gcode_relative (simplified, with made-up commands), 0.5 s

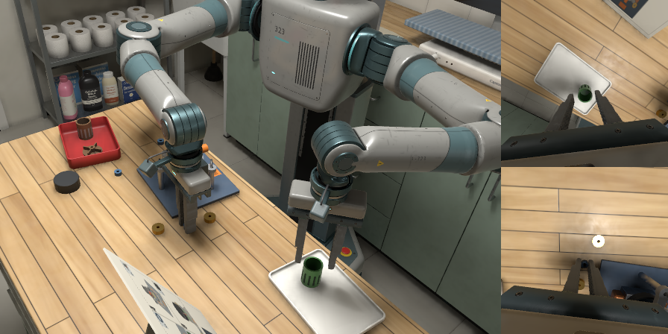R 656 102 14, 0 0 -100, -30 -95 0, 17. L 602 393 76, -1 0 -100, 46 -89 0, 52. Camera 1188 658 777, -63 -47 -62, -63 78 5

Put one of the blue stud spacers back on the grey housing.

T1 G91 G1 X-2.6 Y-1.2 Z17.3 A0.0 B0.0 C0.0 S0.1
